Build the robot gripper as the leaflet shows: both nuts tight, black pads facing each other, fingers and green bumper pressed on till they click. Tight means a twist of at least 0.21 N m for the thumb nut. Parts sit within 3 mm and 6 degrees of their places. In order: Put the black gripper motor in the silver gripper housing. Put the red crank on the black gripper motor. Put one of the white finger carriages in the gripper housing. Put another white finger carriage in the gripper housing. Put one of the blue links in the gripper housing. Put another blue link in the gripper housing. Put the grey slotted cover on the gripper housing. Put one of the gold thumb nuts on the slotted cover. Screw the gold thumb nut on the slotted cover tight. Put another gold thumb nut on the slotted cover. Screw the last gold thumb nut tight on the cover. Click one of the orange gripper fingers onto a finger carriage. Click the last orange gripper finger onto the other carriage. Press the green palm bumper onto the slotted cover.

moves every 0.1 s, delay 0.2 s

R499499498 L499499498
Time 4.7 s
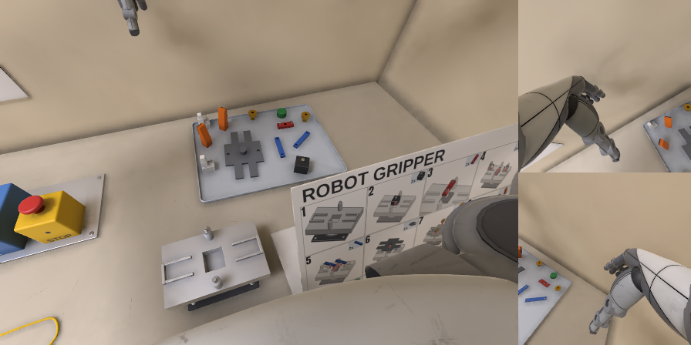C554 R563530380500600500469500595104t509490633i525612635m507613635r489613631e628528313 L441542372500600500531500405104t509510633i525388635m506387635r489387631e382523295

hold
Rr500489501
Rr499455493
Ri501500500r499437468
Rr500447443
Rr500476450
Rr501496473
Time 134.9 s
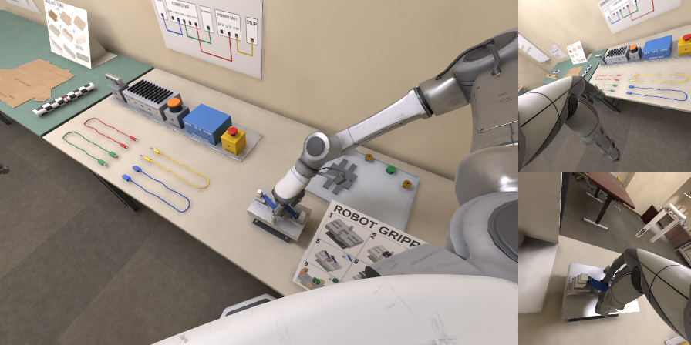C554 R522660330507600502416507447009t517533622i519569624m507547573r489545565e602552341 L372590301500600500531500405104t509510633i525388635m506387635r489387631e348567198

R501495500500499500500i500499500
R504487502500498500500e499489501
R511479508500491500500m500500502r500499501e505484498
R522475517500480500500r500499502e510487494
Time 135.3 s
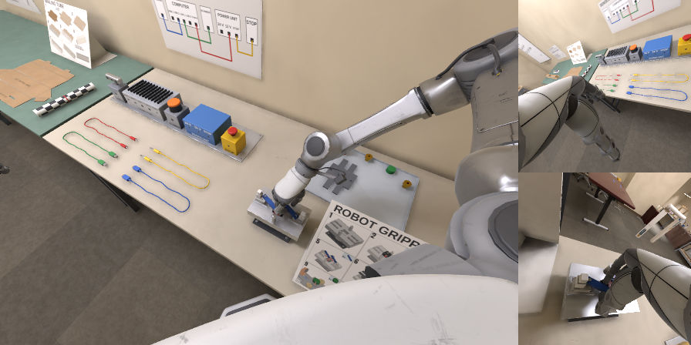C554 R522659331507600502416507446008t517533622i518568624m507547576r489544568e602550341 L372590301500600500531500405104t509510633i525388635m506387635r489387631e348567197

R531475523500471500500m500500503r500499502e506489495
R534476525500466499500i500501500r500500502e501488499
R529480522500471499500e498489501
R520484516499481499500
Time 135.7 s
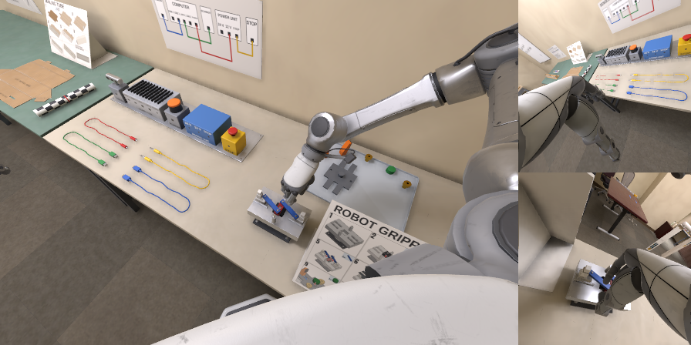C554 R531649338505600504437507423008t517533622i519568624m507547579r489543570e606544339 L372591301500600500531500405104t509510633i525388635m506387635r489387631e348568198

R512490509499491499500
R506494503500496499500
R502497500
hold
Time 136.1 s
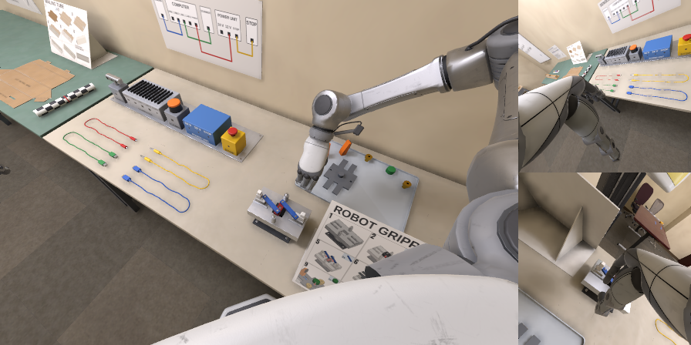C554 R539643344505600505458506410009t517533622i519569624m507547580r489543571e606542338 L372591301500600500531500405104t509510633i525388635m506387635r489387631e348568197

hold
hold
Rt499497504i499505505m499500505
Rt497485510i500519511m498505524
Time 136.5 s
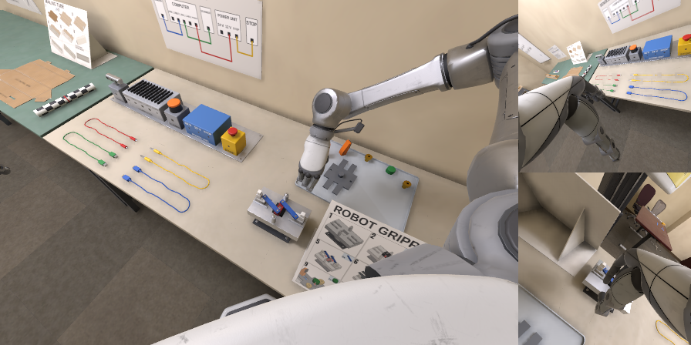C554 R539643344505600505458507409009t517533622i519569624m507547580r489543571e606542338 L372591301500600500531500405104t509510633i525388635m506387635r489387631e348568197

Rt494469512i502532511m498529546
Rt494465507i507535505m500554547
Rt495472501i503521500m501557529
Ri505510498m501537508
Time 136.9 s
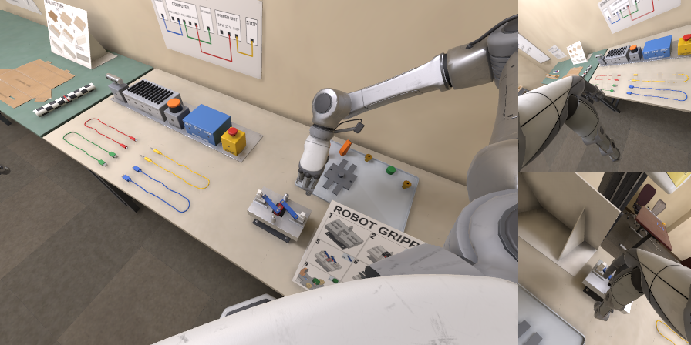C554 R539643344505600505458507409067t511505635i521602637m506573627r489543571e606542338 L372591301500600500531500405104t509510633i525388635m506387635r489387631e348568197

Rm501517500
Rt500498499
R501500500t500502500i501503499m500497500
R506503503500498500500t501506500i500499499m500492500
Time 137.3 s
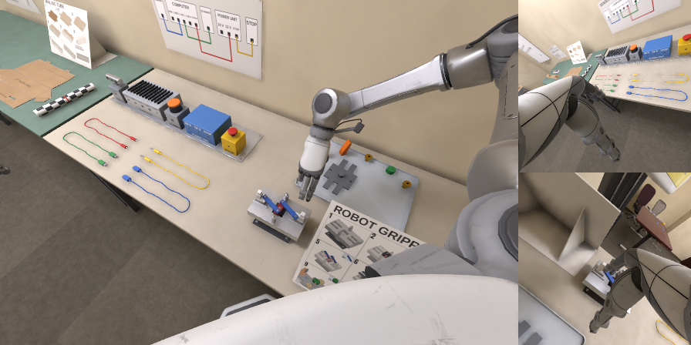C554 R539643344505600505458507409103t509491633i525608636m507612635r489543571e606542338 L372591301500600500531500405104t509510633i525388635m506387635r489387631e348568197

R512508508500493500500t501509501i500496499m500489500
R523512517499484500500t502510500i500494499m500489500
R532515524499474501500t502510500m500489500
R537517529499466501500t502511500i501495499m500489500
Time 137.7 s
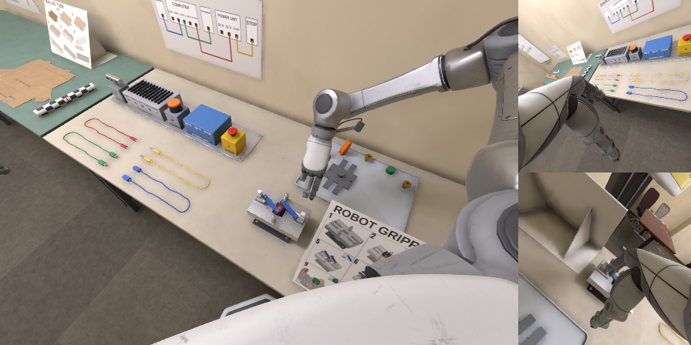C554 R544646349504600505469506405085t510500634i525602636m507600635r489543571e605544339 L372591301500600500531500405104t509510633i525388635m506387635r489387631e348568198

R538518530498460500500t502511500i500492499m500489500
R538519530498458499500t502511500i500490500m500489500e475509514
R537520529499458499500t502511500i500490500m500489500
R537522530499459499500t502510500i500490500m500490500
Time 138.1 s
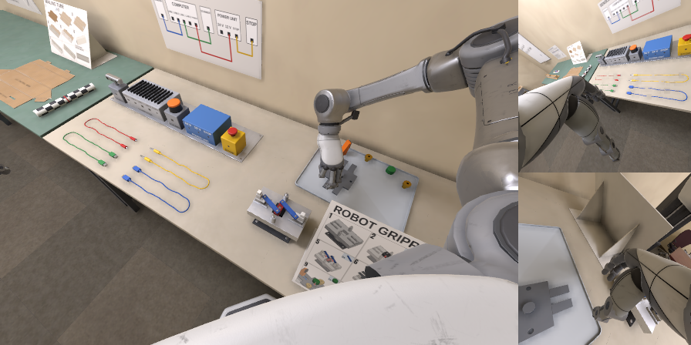C554 R559654361500600503523503403060t513513634i525593635m507586635r489543571e598549343 L372591301500600500531500405104t509510633i525388635m506387635r489387631e348568197

R538525530499461498500t501508500i500489500m500495500
R534524527500468498500t500502500i500489500m500497500
R528522521500478498500t500501500i500495500
R518518513501487499500t500498500i500499500m501500500
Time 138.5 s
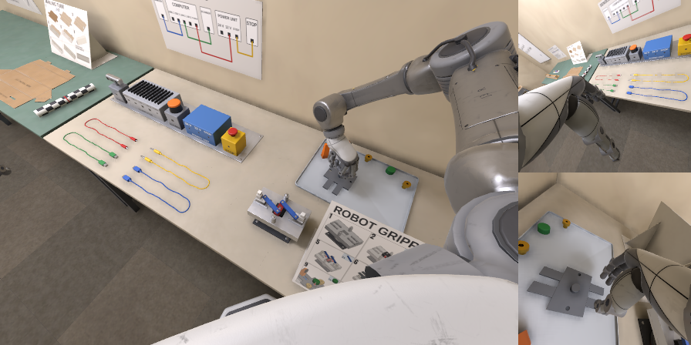C554 R574665373499600500570500428039t514523634i525580635m507577635r489543571e592554346 L372591301500600500531500405104t509510633i525388635m506387635r489387631e348568197

R509514506501494499500t500509499i500497500m500495499r500500499
R504508502t500500501i500499500m500499500r501500500
R501503500t500501500i500499500
R500501499m500502501r500500501
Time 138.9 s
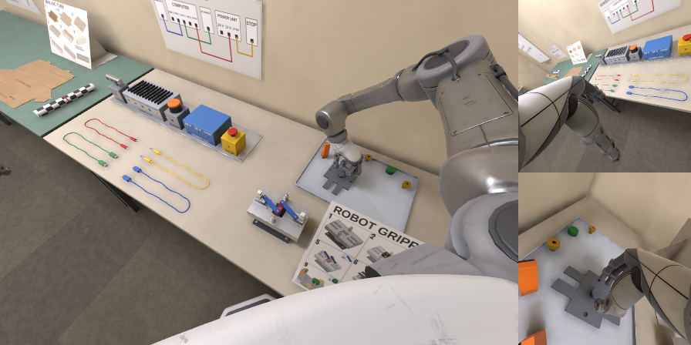C554 R579671377500600499578499437032t515527634i525576635m507574635r489543571e590558346 L372591301500600500531500405104t509510633i525388635m506387635r489387631e348568197

hold
Rm500501500
hold
R500500499
R500506499
R501512499
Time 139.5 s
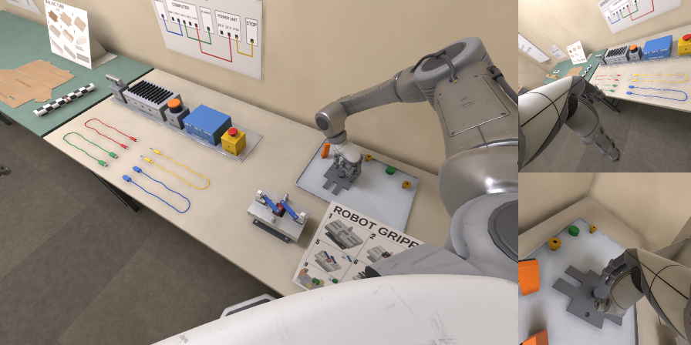C554 R579671377501600500578499437035t514525634i526577635m507576635r489543571e590559346 L372591301500600500531500405104t509510633i525388635m506387635r489387631e348568197

R501513499
R501510499i500499500m500498500
R500506499t501504501i500495500m500495500
R500503499t501507501i500492500m500492500
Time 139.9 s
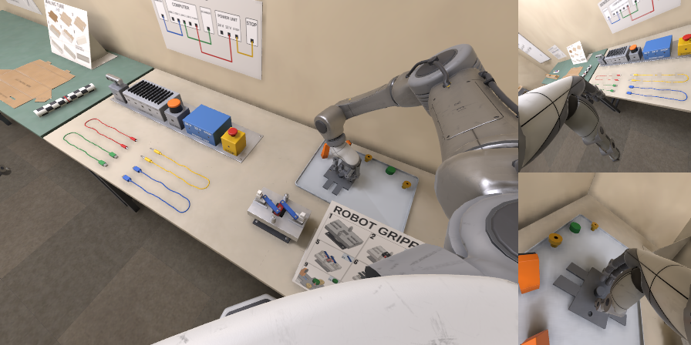C554 R579676377501600500578499437035t514525634i526577635m507576635r489543571e588563346 L372591301500600500531500405104t509510633i525388635m506387635r489387631e348568197

R500501499t502510500i500490500m500490500
Rt501505500i500495500m500495500
Rt501504500i500495500m500500499
Rt501503500m500501499
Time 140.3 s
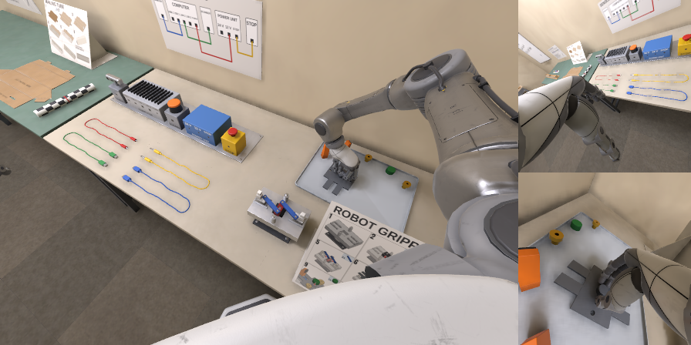C554 R579678377501600500578499437019t516533634i526568635m507568636r489543571e588564346 L372591301500600500531500405104t509510633i525388635m506387635r489387631e348568197

Rt500506498i499496499m500495498
Rt502521492i498490496m499487496r500500497
Rt504534485i497483493m499481492
Rt504533485r500500497
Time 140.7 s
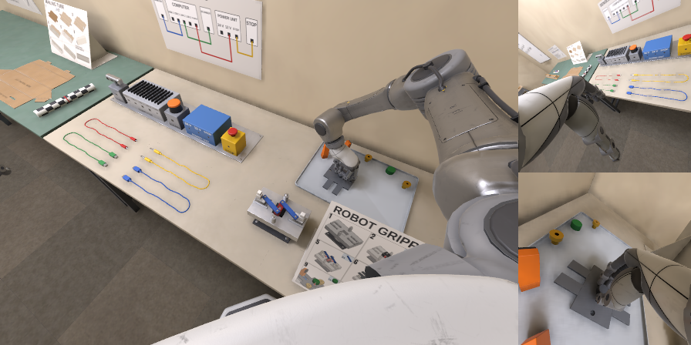C554 R579678377501600500578499437015t516535634i526566636m507568635r489543571e588564346 L372591301500600500531500405104t509510633i525388635m506387635r489387631e348568197

Rt502525490i498488495m500487494r500500497
Rt502524491i498489496r500500497
R500497499t502522491i498490496m499488495r500500497
R498491498t501521492i498491497r500501497
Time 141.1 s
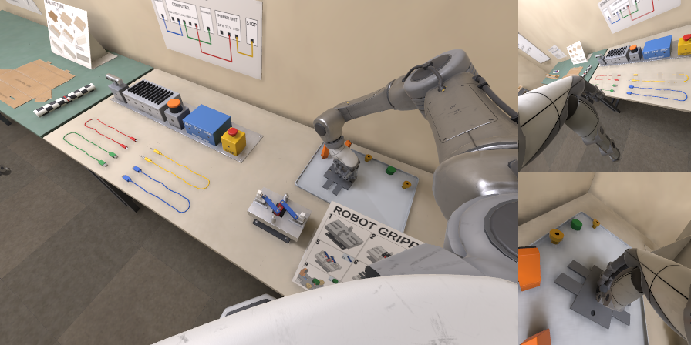C554 R579678377501600500578499437013t516536634i526564635m507566635r489544567e588564346 L372591301500600500531500405104t509510633i525388635m506387635r489387631e348568197

R494482497500502501500t501520493m499489496r500501497
R481474494500507501500t501519493i498491497r500501497
R466468491500512500500t501520492r500501497
R452465488500519500500t501522491i498489496m500487494e488485507
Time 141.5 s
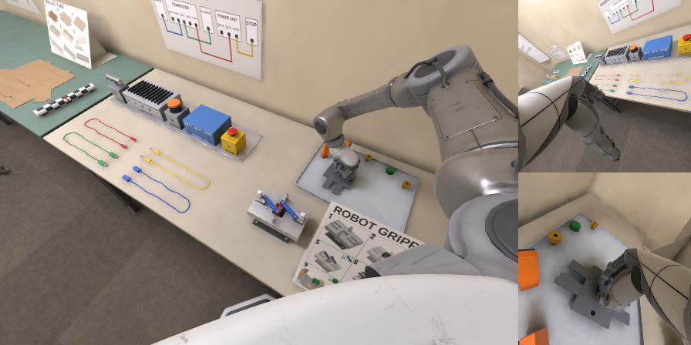C554 R577673376500600500576500435013t516536634i526565635m506567635r489545563e589559346 L372591301500600500531500405104t509510633i525388635m506387635r489387631e348568197

R444465486500526500500t502525490i498488495m500486493r500501499e486488507
R441466483499532500500t502528488i498486494m499484492r500501499e489493505
R442466480499535500500t502528488e493492503
R446469472499538501500t502529487m499484492
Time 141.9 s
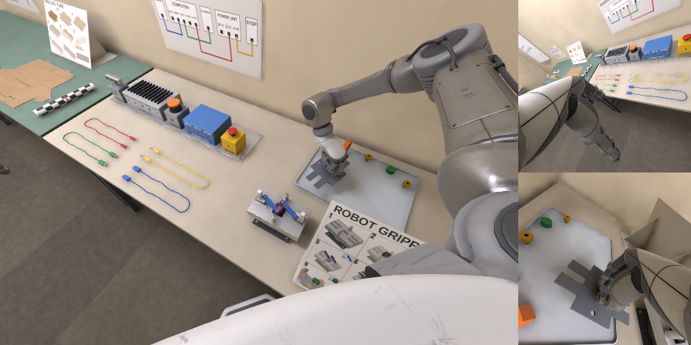C554 R557659372501600501553501415012t516537633i526564635m507566635r489546561e585553349 L372591301500600500531500405104t509510633i525388635m506387635r489387631e348568197

R449472463499540501500t502530487i497486495
R456477453499540501500t502529487
R461481447499538502500t502529487
R465484447499534502500t501527488
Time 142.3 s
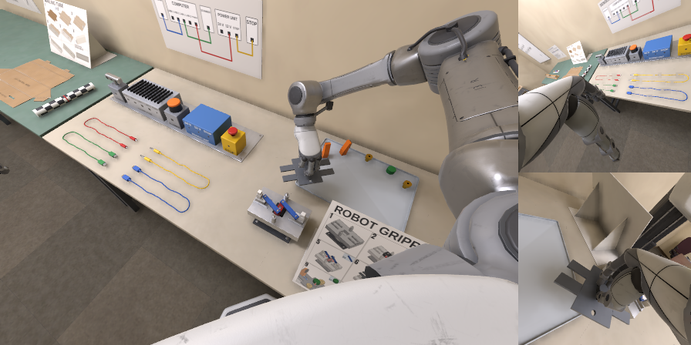C554 R534647359501600501501501400011t516537633i527564635m505566635r489546560e590548347 L372590301500600500531500405104t509510633i525388635m506387635r489387631e348567197

R469488451499528502500t501526489i496487495m501485493e515493493
R475495460499520502500t501525490
R481501469498513502500t501524490m500486494
R490508481498507501500t500524490i497488495
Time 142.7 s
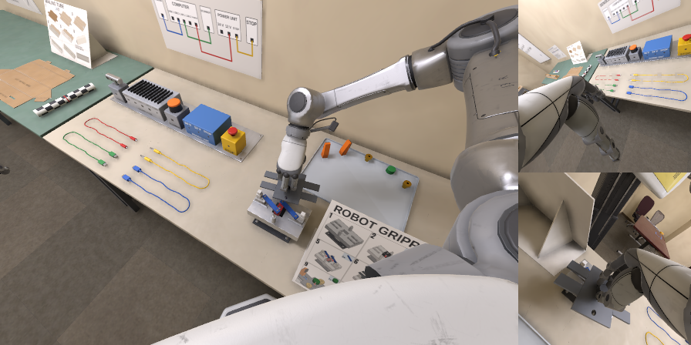C554 R520642338501600501457501410012t516537633i526564635m506566635r489546560e595546344 L372591301500600500531500405104t509510633i525388635m506387635r489387631e348568197

R496510491499503501500t500523491m500487494
R500508497500501501500t500522491
R501504499t500523491
Rt500524490
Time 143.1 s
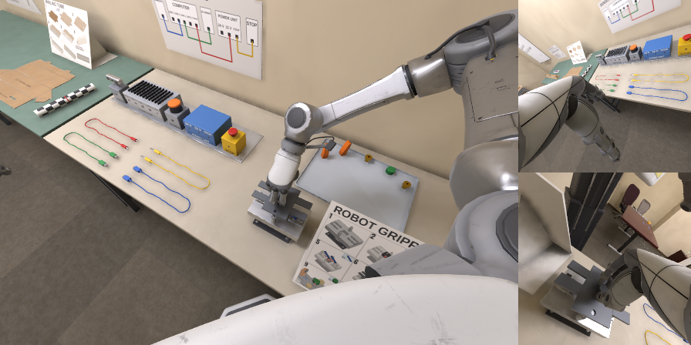C554 R516646332500600499449500414012t516537633i525565635m506566635r489546560e595549345 L372591301500600500531500405104t509510633i525388635m506387635r489387631e348568197

Rt500526489i498487495m499486493
Rt500526489
Rt500526489i497486495m499485493
Rt500526489
R501500499499503503500t500526489
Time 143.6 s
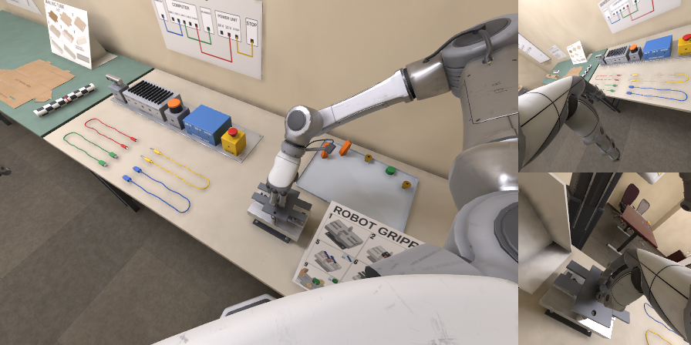C554 R516646332500600499449499414012t516537633i526564635m506566635r489546560e595549345 L372591301500600500531500405104t509510633i525388635m506387635r489387631e348568197

R502502499498505504500t500526489
R503504499t500526489
R501505499500501502500t500525490i497487495
R500505499500500501500t500525490
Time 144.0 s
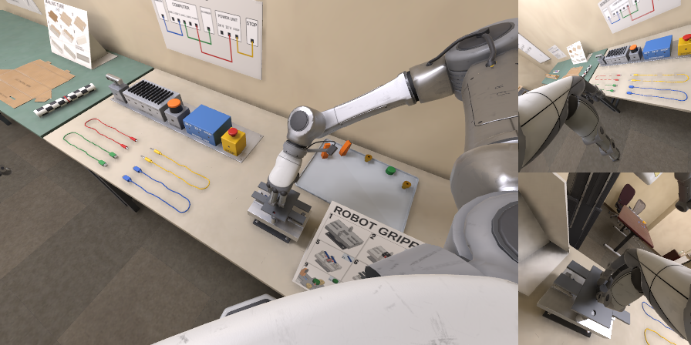C554 R516647332497600498446496416012t516537633i526564635m506566635r489546560e598551343 L372591301500600500531500405104t509510633i525388635m506387635r489387631e348568197

R500505499t499525490
R501504499t499525490
R501505499t499525490
R501505499t499525490
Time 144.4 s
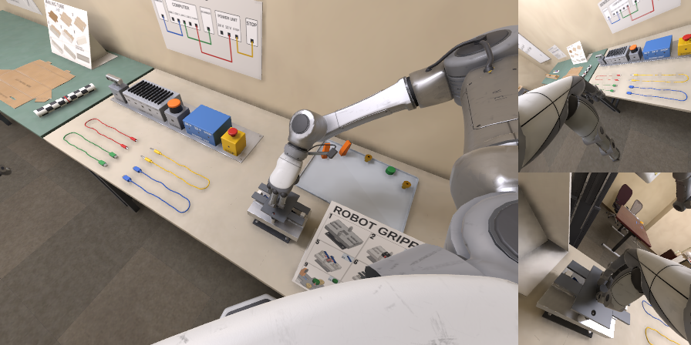C554 R516650332496600497446495416012t516537633i525564635m506566635r489546560e598553343 L372591301500600500531500405104t509510633i525388635m506387635r489387631e348568197

R501505499t499526489
R501506499t499527489m500487494
R501506499t499528489
R501504499t499528488m500486493
